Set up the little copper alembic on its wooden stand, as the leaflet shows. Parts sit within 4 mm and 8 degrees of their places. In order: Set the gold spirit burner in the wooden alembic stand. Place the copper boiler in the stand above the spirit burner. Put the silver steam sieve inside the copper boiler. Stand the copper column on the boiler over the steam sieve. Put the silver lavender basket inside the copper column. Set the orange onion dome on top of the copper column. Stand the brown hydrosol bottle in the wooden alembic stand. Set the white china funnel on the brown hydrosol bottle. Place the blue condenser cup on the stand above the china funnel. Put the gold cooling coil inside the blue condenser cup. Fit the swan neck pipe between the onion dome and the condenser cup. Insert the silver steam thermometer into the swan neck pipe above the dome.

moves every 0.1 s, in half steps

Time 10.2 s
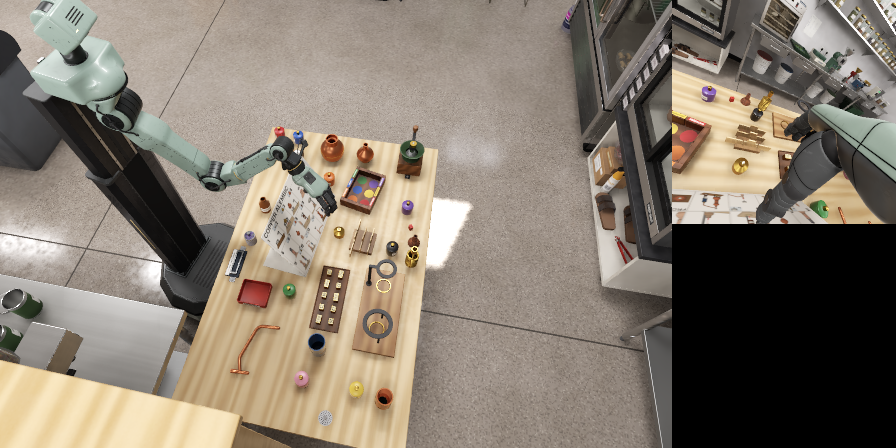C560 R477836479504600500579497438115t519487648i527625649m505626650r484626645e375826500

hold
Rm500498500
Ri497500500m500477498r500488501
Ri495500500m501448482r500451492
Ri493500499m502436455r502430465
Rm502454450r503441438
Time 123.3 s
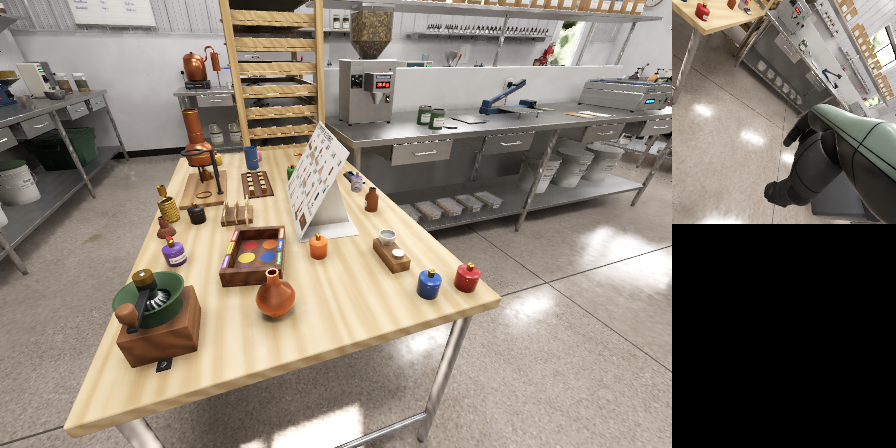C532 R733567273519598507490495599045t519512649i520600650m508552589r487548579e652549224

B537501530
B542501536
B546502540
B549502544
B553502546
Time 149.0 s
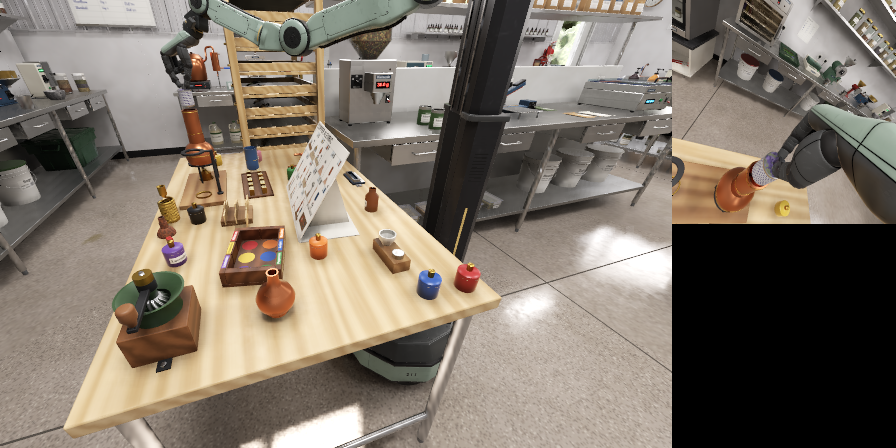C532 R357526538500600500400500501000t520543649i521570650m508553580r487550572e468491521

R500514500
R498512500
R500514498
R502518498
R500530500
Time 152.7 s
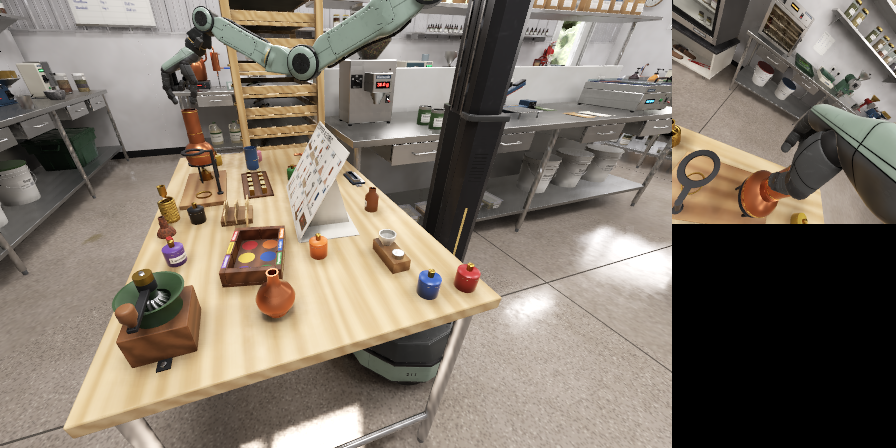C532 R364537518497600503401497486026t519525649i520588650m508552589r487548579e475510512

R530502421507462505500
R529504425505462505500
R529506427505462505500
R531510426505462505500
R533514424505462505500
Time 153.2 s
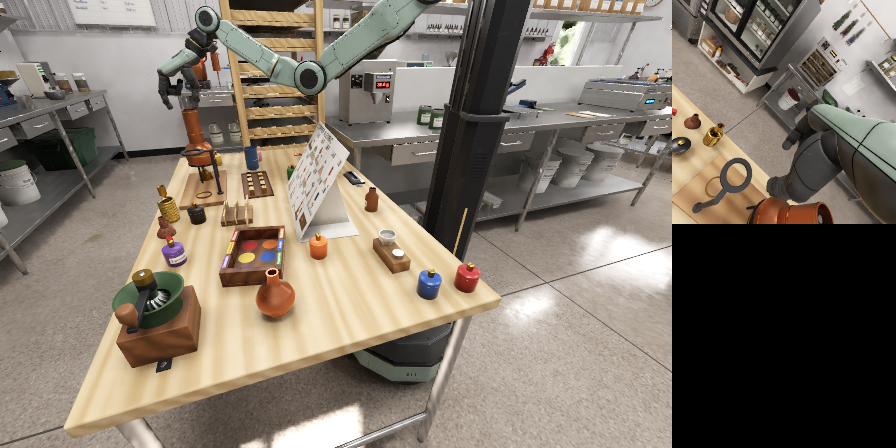C532 R372538497489599507413494452034t519519649i519592650m508552589r487548579e480520505

R533516424505462505500
R535520424503464506500
R539524421503464506500
R540524419503462506500
R542526417503462506500
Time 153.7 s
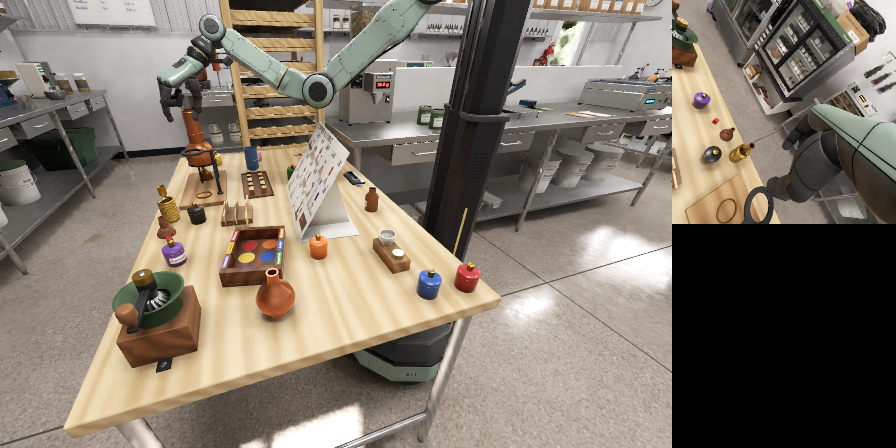C532 R382544476480598506436492424034t519519649i519592650m508552589r487548579e486528498

R544528418503462504500
R544528418501462504500
R544526418501462504500
R544524420503464504500
R543522421503464504500
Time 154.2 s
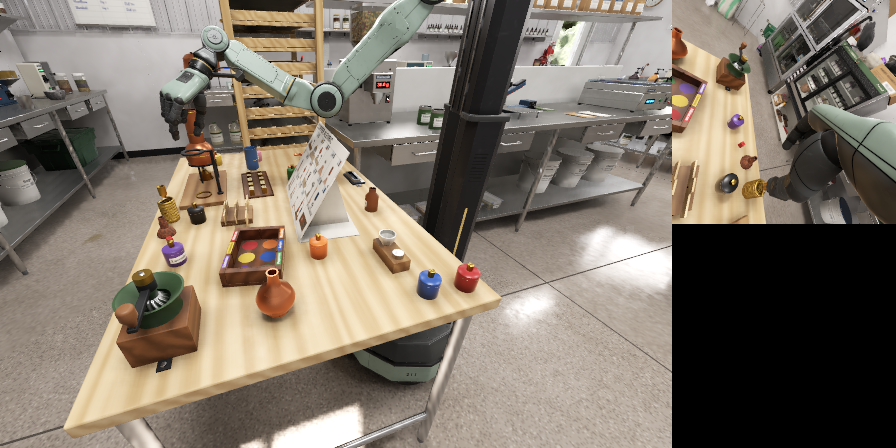C532 R394551453474597501467492406034t519519649i519592650m508552589r487548579e492533490

R544522420500462502500
R546524420500462502500
R547522422500462502500
R547522424500462502500
R549520424500462502500
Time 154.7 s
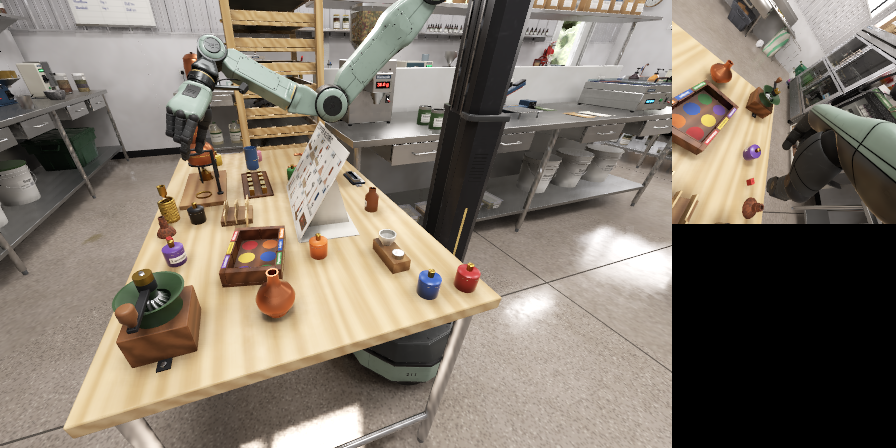C532 R407557430472596492503493400034t519519649i519592650m508552589r487548579e495535482

R551522421502462502500
R553524421502462502500
R555526423500462502500
R559528422500462502500
R561528422501462504500
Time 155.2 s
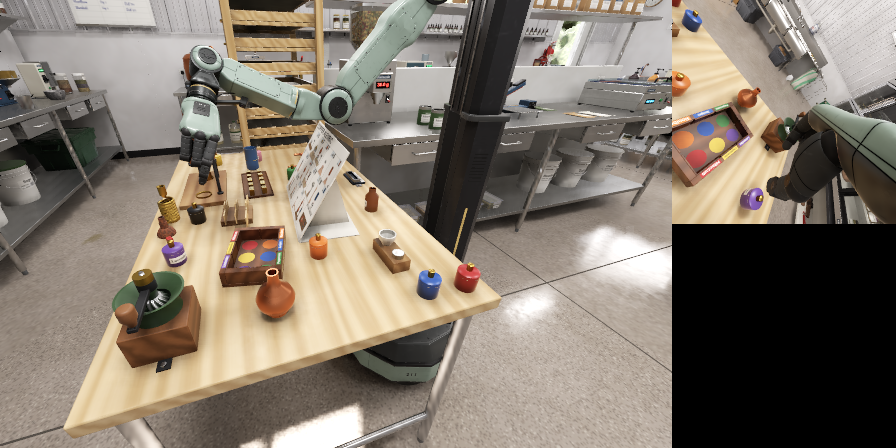C532 R422564408474595484539495408034t519519649i519592650m508552589r487548579e497534472

R565528421499464504500
R567530423499464504500
R569530425499464504500
R572528426497464505500
R574528428497464505500
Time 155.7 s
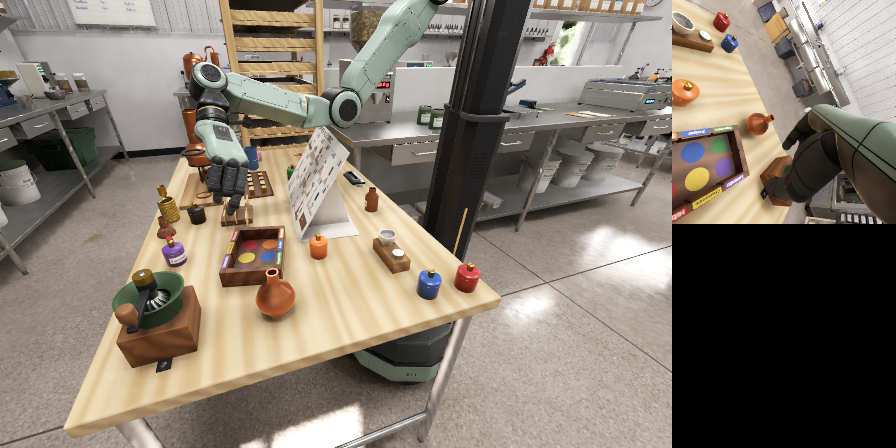C532 R441572386477594474569497427034t519519649i519592650m508552589r487548579e502535462

R574528430497464505500
R575528432497464507500
R577530432495466507500
R575534434495468505500
R563536446494472503500
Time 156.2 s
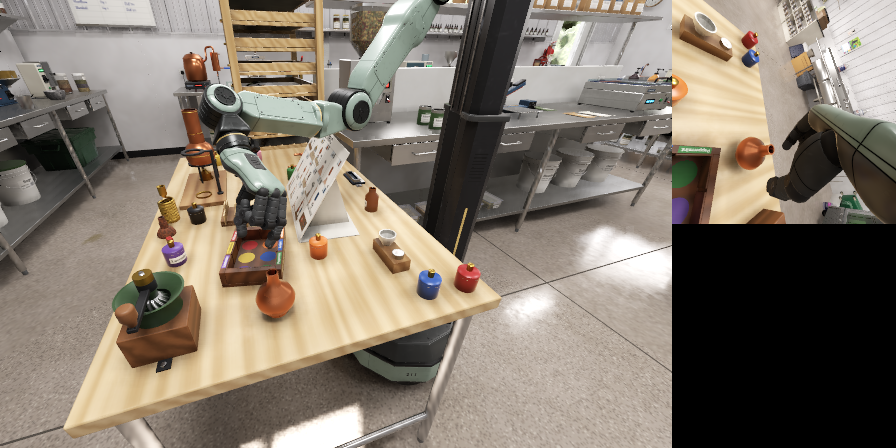C532 R462581367481592465589500454034t519519649i519592650m508552589r487548579e509534452

R546534459496478503500
R527526476498488500500
R511516490498496500500
R502508498
hold
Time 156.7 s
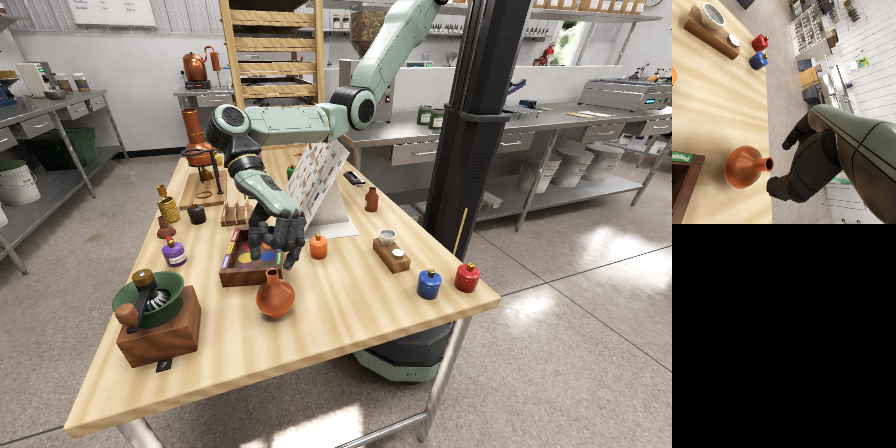C532 R469588360484591461593501464034t519519649i519592650m508552589r487548579e510533448

hold
hold
hold
R500512500t500506500i500495500
R499528496500498500500t500507500i500494500
R499540494t500507500i500494500
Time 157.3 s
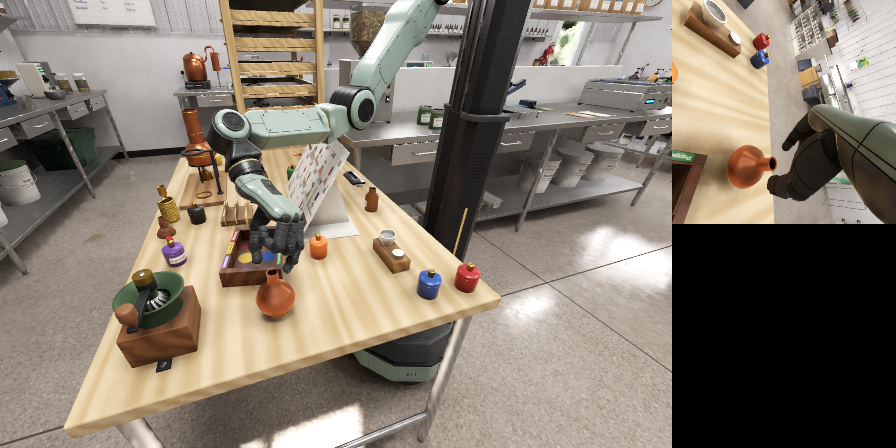C532 R469591360485591461593500464028t519524649i519589650m508552589r487548579e510532448

R497542494t500505500i501493500
R500532498t500505500i501493500
R500516500t500504500i501493500
Rt500505500i501493500
Rt500505500i501494500
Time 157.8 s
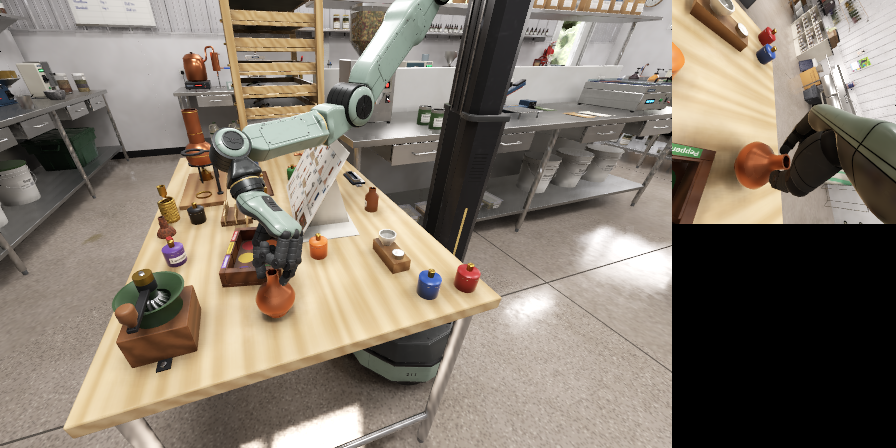C532 R469598359485591461594500465015t519531649i521579650m508552589r487548579e509530446

R500500500t500505500i501494500
Rt500505500i500494500
Rt500506500i500494500
Rt500504499i500496499
Rt501509497i502490496m500500498r500500498
